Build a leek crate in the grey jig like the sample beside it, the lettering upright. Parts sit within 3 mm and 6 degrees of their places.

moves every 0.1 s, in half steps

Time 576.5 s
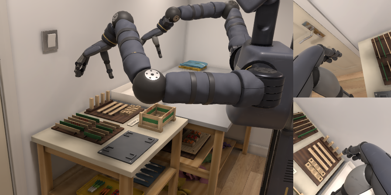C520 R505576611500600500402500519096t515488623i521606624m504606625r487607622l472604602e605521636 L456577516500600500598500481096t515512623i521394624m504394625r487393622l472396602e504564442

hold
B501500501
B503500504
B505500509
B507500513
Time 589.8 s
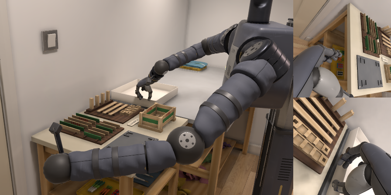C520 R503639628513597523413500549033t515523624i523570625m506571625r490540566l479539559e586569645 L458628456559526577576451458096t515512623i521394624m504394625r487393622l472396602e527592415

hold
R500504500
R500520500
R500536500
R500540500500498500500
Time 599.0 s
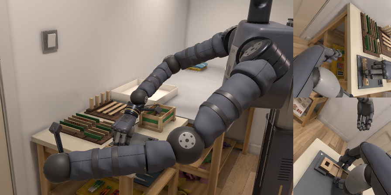C520 R483650507489598481456478413020t515529624i523564625m506564625r490543556l478541551e534586605 L458628456559526577576451458096t515512623i521394624m504394625r487393622l472396602e527592415

R500502500510500493500
R499500498518500492500
R498504496521500489500
R498506495519500489500
R497504497514500492500
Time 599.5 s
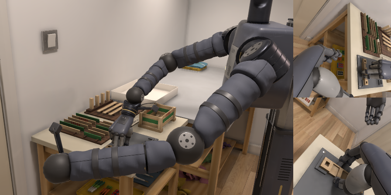C520 R482650506498600496455495411020t515529624i523564625m506564625r490543556l478541551e529583599 L458628456559526577576451458096t515512623i521394624m504394625r487393622l472396602e527592415

R499500498507500497500
R500500500
hold
hold
R500500500502500499500t500507498i500496499m500495498
Rt500502500i500499500m500498500
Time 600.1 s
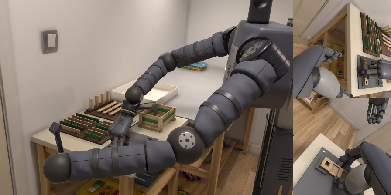C520 R482650506499600498455498411020t515529624i523565625m506564625r490543556l478541551e528582597 L458628456559526577576451458096t515512623i521394624m504394625r487393622l472396602e527592415

Rt500499500i500501500m500501500
Rt500498500i500502500m500502500
Rt500497500i500504500m500504500
R501494502t500496500i500505500m500505500
R501476506500498500500t500497500m500505500r500499501l500499501
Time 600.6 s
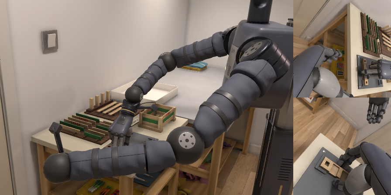C520 R482650507499600499455498411029t515525624i523569625m506569626r490543556l478541551e528581597 L458628456559526577576451458096t515512623i521394624m504394625r487393622l472396602e527592415

R500462520500492500500t500498500r500499502l500499504
R499468557500476500500t500499500r500498506l500499503
R500480596500462500500t500499500r500499504l501499506
R500486616500454500500r500499507
R500490620500452500500r500499505l501499504
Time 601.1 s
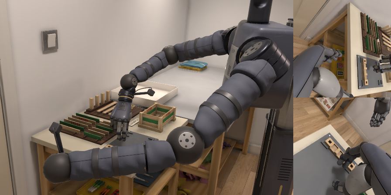C520 R482643528498600499483499401032t515524624i523571625m506571625r490541563l479540558e532575610 L458628456559526577576451458096t515512623i521394624m504394625r487393622l472396602e527592415

R500494620502450499500
R502496619502450499500e523494533
R502496619501452497500r500500501e518490527
R501498622502452499500e512490519
R501500622502450499500e507492510
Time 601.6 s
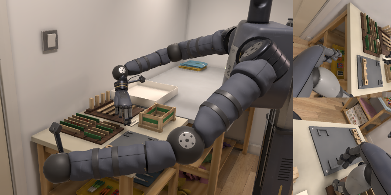C520 R483641560499600499528499404032t515523624i523571625m506571625r490540566l479539559e539574619 L458628456559526577576451458096t515512623i521394624m504394625r487393622l472396602e527592415

R501500622502450499500e500490504
R500500620502450499500e493488499
R500502620502452499500e489484494
R501502622504452498500
R501504622504452498500
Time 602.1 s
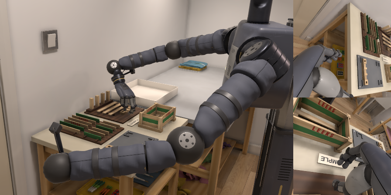C520 R483642592499600498567500426032t515523624i523571625m506571625r490540566l479539559e537571619 L458628456559526577576451458096t515512623i521394624m504394625r487393622l472396602e527592415

R500506616504452498500
R500508605504456498500
R501510582504466498500
R501510558504476500500
R500508530504488500500
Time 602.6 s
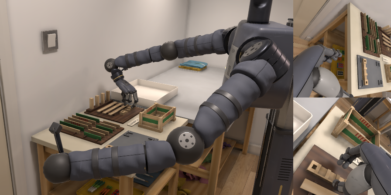C520 R483644614499600499587500450032t515523624i523571625m506571625r490540566l479539559e532571612 L458628456559526577576451458096t515512623i521394624m504394625r487393622l472396602e527592415

hold
R500500500502498499500
hold
hold
R502508499
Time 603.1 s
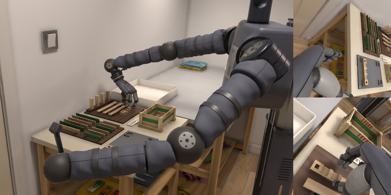C520 R483644615500600500587500451032t515523624i523571625m506571625r490540566l479539559e531571611 L458628456559526577576451458096t515512623i521394624m504394625r487393622l472396602e527592415

R503516497
R501518497502500499500
R500514500
R502510499
hold
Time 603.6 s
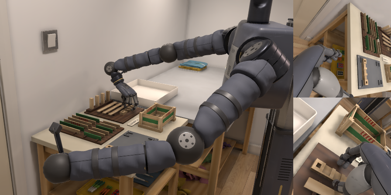C520 R483648614500600501587500452033t515523624i523571625m506571625r490540566l479539559e530573609 L458628456559526577576451458096t515512623i521394624m504394625r487393622l472396602e527592415

R504502498
R505502498
R504504498
R498508501
R496510502
